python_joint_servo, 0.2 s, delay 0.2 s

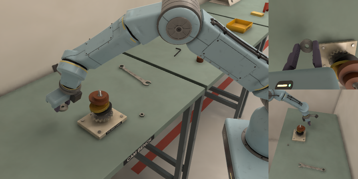R joints -9 49 -11 78 -19 38 -152, 742 -2 97, 36 -20 -91, -47 -88 1, 34. Torso joints 534. Camera 394 638 639, 14 -80 -58, -99 -17 0
arm.servo_j([-0.162, 0.859, -0.183, 1.357, -0.330, 0.669, -2.647])
arm.gripper.move(0.034)
torso.move(0.534)

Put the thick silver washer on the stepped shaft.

arm.servo_j([-0.159, 0.592, -0.216, 1.650, -0.320, 0.631, -2.697])
arm.gripper.move(0.000)
